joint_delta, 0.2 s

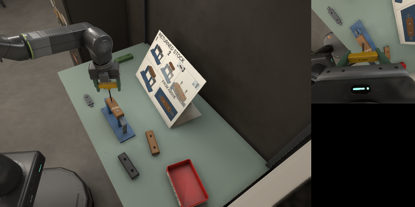R joints -38 30 71 0 79 -51, 505 270 230, 0 0 -100, 100 -1 0, 75. Torso joints 394. Base. Camera 640 -331 865, 7 62 -78, 100 -8 2

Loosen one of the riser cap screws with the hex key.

R500500502500497205490 B500500500
